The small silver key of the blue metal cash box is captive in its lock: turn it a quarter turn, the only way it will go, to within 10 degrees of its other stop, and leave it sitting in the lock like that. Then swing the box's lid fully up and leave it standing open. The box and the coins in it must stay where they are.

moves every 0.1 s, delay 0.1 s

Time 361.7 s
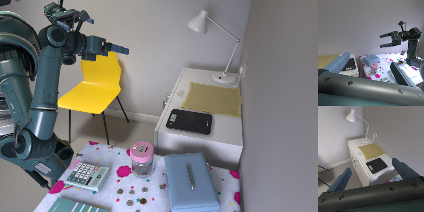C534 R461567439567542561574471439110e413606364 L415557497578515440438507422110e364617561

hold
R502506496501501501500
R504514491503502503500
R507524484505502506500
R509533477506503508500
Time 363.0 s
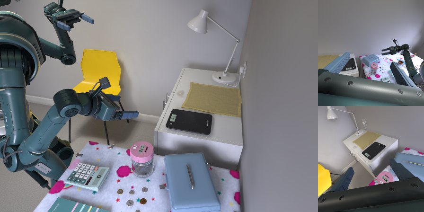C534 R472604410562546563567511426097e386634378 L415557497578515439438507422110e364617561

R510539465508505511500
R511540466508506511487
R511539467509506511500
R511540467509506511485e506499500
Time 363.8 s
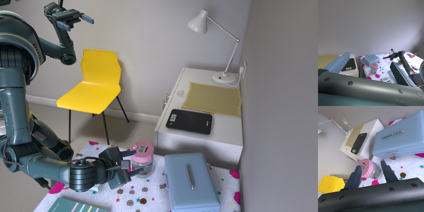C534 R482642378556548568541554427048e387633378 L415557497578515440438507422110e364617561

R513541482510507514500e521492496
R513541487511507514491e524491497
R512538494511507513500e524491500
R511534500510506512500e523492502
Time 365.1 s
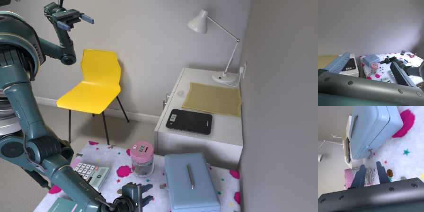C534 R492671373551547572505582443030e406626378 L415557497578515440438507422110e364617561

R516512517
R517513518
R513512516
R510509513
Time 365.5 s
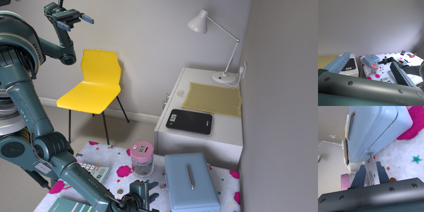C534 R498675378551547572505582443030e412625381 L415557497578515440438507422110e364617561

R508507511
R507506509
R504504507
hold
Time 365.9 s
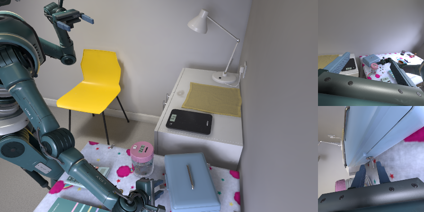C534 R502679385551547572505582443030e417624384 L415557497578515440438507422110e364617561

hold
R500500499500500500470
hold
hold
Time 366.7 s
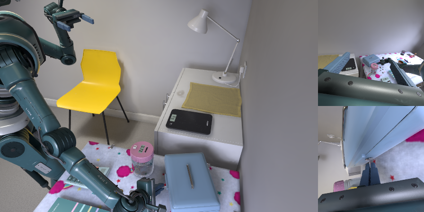C534 R502680385551547572505582443002e417623384 L415557497578515440438507422110e364617561

hold
R501500500495500500500
R501500499490500499500
R501501499486500499500
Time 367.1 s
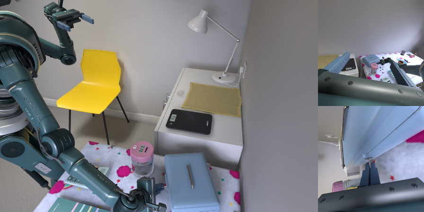C534 R503680385551551569505579438002e416625384 L415557497578515440438507422110e364617561

R501501499483500499500e480515503
R500501499481500498500
R500501498481500498500
R500501498482500498500
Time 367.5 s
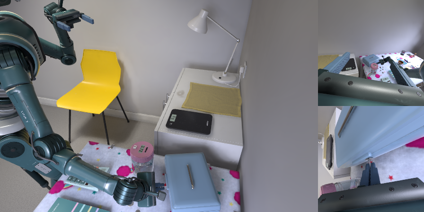C534 R503680385552564556507563422002e407631385 L415557497578515439438507422110e364617561

R500501498482500498500
R500501497481500498500
R500501497481500498500e490504501
R500501497482500498500
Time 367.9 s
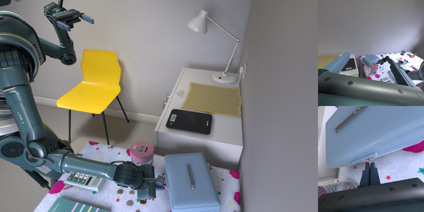C534 R503681385554577534509535407002e401633384 L415557497578515439438507422110e364617561

R500501497482500499500
R500501497483500499500
R500501497485500499500
R500501497488501499500
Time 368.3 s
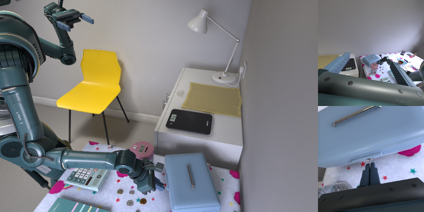C534 R503681384556581515509512401002e397634384 L415557497578515439438507422110e364617561

R500500498492501499500
hold
hold
R500500498499501500520
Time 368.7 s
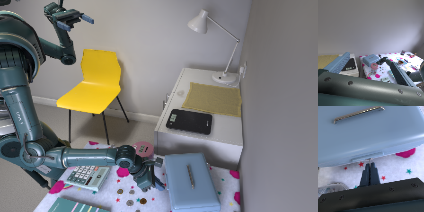C534 R503681384557582505509500400002e396635384 L415557497578515440438507422110e364617561

hold
R500501500500500500500
hold
R500499500
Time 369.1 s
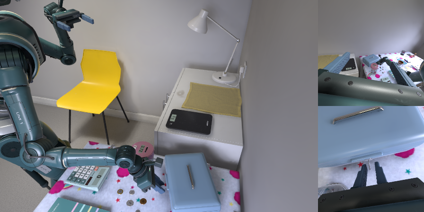C534 R503681383557582504509499400022e396635384 L415557497578515440438507422110e364617561

R499492499500500499500
R498486498501500497500
R498486498505498495500
R499489497509495493500
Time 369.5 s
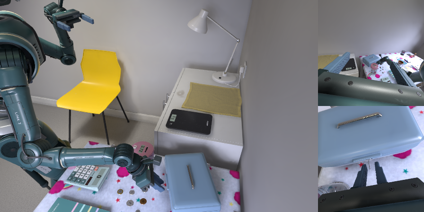C534 R502677383560580506510500400022e395635383 L415557497578515439438507422110e364617561

R500492496512494493500e493499494
R499494495513493493500e495499496
R499495496513492494500
R500497496512492494500
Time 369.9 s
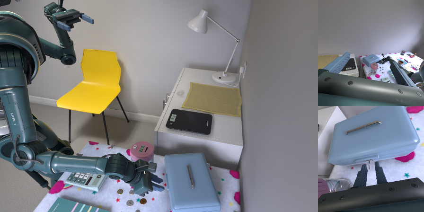C534 R502673381566570526520517404022e392634380 L415557497578515440438507422110e364617561

R500499496512491494500
R500500496512491494500
R501501497509493492500
R501503499506495490500
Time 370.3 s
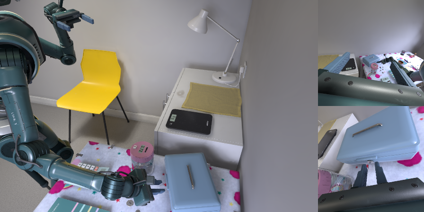C534 R502673379567558546535531411022e395632379 L415557497578515439438507422110e364617561

R501504500503497491500
R501504500502498493500
R501502500501499496500
hold
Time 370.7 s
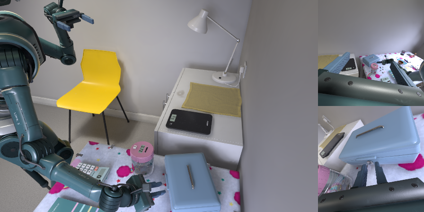C534 R503674379572546552542530415022e397634382 L415557497578515440438507422110e364617561

hold
R503501502
R506502503
R506502503
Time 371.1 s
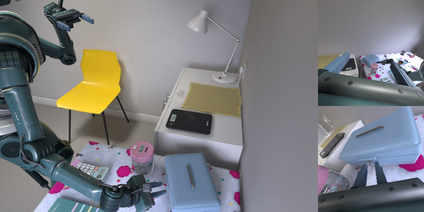C534 R504674379572546552543530415022e398634383 L415557497578515440438507422110e364617561

R505503502499500499500
R503502501496500497500
R501500501493500494500
R501499501491500493500
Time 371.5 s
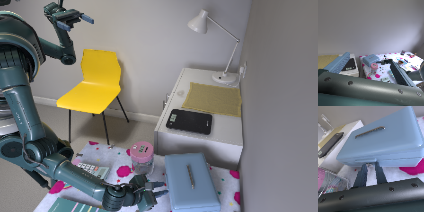C534 R505675380573546551543527414022e399634384 L415557497578515440438507422110e364617561

R501498501491500492500
R502497501490500492500
R502497502490499492500
R502495502493499493500
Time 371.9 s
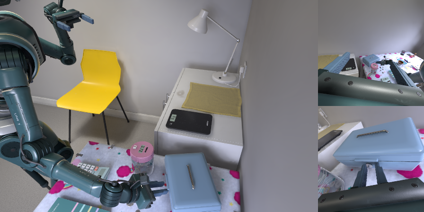C534 R505675380578544544545510411022e395636385 L415557497578515440438507422110e364617561

R502491501496499495500
R503484501499498495500e500501502
R505478501503499496500e502500502
R506478502508501498500
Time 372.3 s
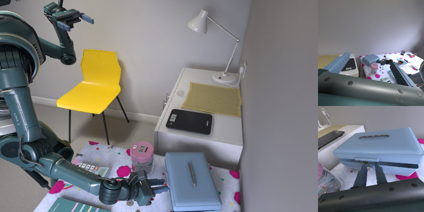C534 R506671380581540543547501412022e393637387 L415557497578515440438507422110e364617561

R506478502513503500500
R506480502516504502500
R507481502517505503500
R507483502518506505500
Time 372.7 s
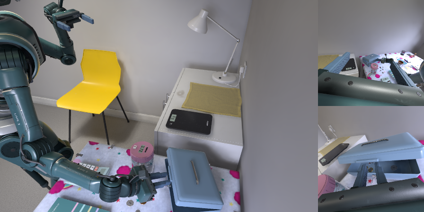C534 R508662381582533546542519411022e394637387 L415557497578515440438507422110e364617561

R507485502518506506500
R508485502517506506500
R508485502517506506500
R508486502517506507500e507499502
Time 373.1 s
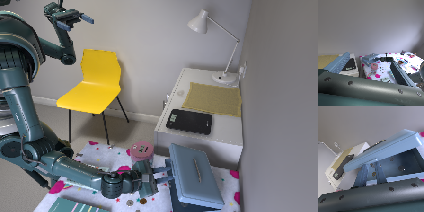C534 R510656382584528546531545416022e395636387 L415557497578515439438507422110e364617561

R509487501517506507500e507499502
R510487501517506507500e507499501
R510487502516507507500e506499501
R511486502516508508500e506498501
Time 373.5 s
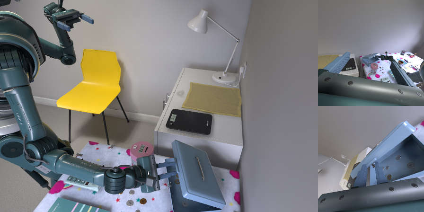C534 R514650382585526545518568429022e398636387 L415557497578515440438507422110e364617561

R511487502516508507500
R512487501516509506500
R513488500515510506500
R513489500514510506500
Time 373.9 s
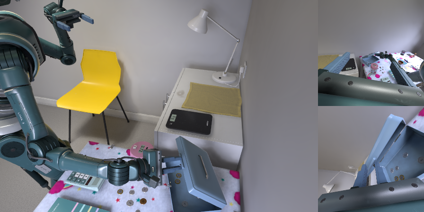C534 R518643383588524540501584446021e400636388 L415557497578515440438507422110e364617561

R512491499512510505500
R510494499510508503500
R507496499507506502500
R504499499
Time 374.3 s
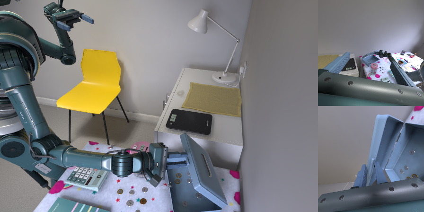C534 R522640383591524533491591460021e402635389 L415557497578515440438507422110e364617561

R502501500501501501500
hold
hold
R503500500502502501504
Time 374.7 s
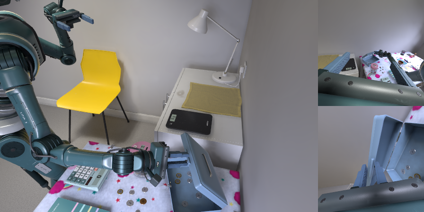C534 R523639382592524531488592464021e402635389 L415557497578515440438507422110e364617561

R506498499505504502500
R509497499507507502500
R512496498509509503500
R515493499511511503500
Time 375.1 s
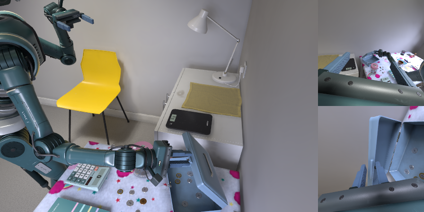C534 R526638382594524525483595473026e403636391 L415557497578515440438507422110e364617561

R517493499512512502497
R517495500510510501496
R515497500507508501497
R512498500505506501500
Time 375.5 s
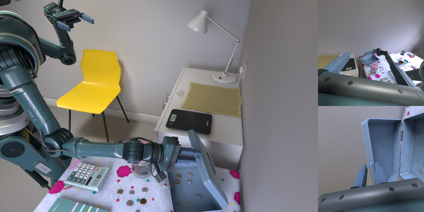C534 R533635382596524514477597491020e409635397 L415557497578515440438507422110e364617561

R510498501503504501497
R510498501502503500500
R510498501501502500497
R511497500
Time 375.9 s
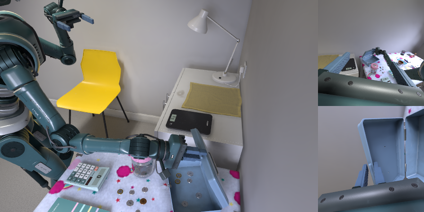C534 R538635382597524509476597498014e414634401 L415557497578515440438507422110e364617561

R513496500500500500497
R520495502500500501500
R528494503500500502500
R533497504500500502500
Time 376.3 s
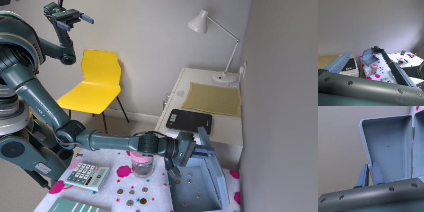C534 R546632382596525509475597497013e421629401 L415557497578515440438507422110e364617561

R535499504501500502500
R532502503501500502500
R527504503500500502497
R519504502
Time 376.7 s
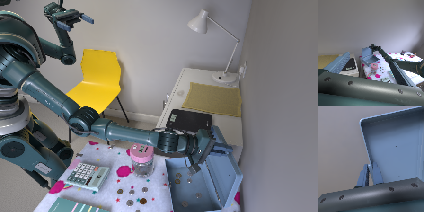C534 R559632384596528509473596498012e435615401 L415557497578515440438507422110e364617561

R512504502
R506502501
R502501501
R500500501501500500508
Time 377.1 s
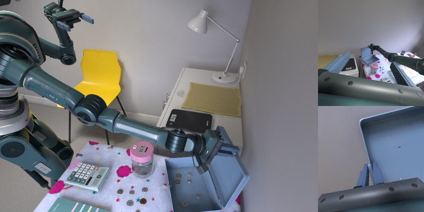C534 R565633384595529509471596497012e442603402 L415557497578515440438507422110e364617561

R500500501
hold
hold
hold
R500500501500500500510
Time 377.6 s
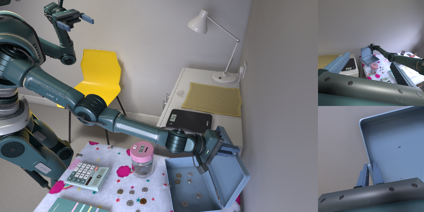C534 R565633384595530509471596497012e443603402 L415557497578515440438507422110e364617561

hold
hold
hold
R498499499501500500508
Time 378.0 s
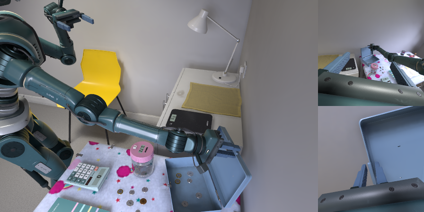C534 R565633384595530509470596497022e442603402 L415557497578515440438507422110e364617561

R495499498
R490498498
R483494498
R475491498500500500509e473537498
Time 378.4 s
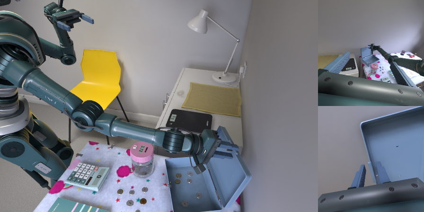C534 R562632384595530509470595498030e439609401 L415557497578515439438507422110e364617561

R470489497
R468487496500501499512
R468484497
R470483497500500500516
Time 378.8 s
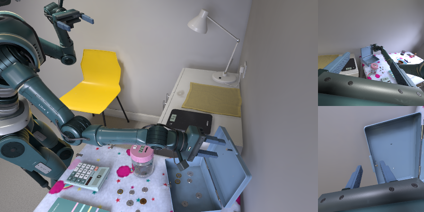C534 R550628383595530508471596497048e427624400 L415557497578515439438507422110e364617561

R472483497
R473482497500500500515
R475483498
R480484498500499499507
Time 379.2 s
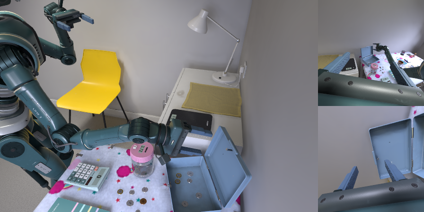C534 R535620381595530508470595497075e417631398 L415557497578515439438507422110e364617561

R485488499
R491492499
hold
hold
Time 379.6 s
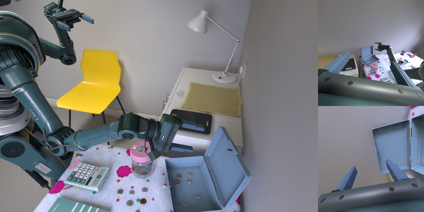C534 R529615381595529509471596497080e413633397 L415557497578515439438507422110e364617561

hold
hold
hold
hold
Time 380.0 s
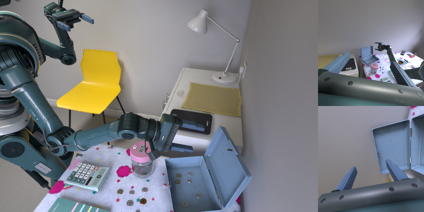C534 R529615381595529509471596497080e413633396 L415557497578515439438507422110e364617561

hold
hold
hold
hold
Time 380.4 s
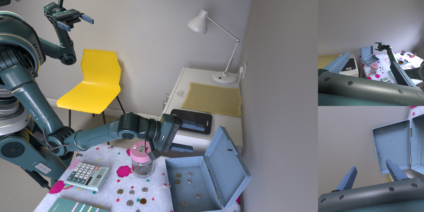C534 R530615381595529509471596497080e413633396 L415557497578515440438507422110e364617561

done
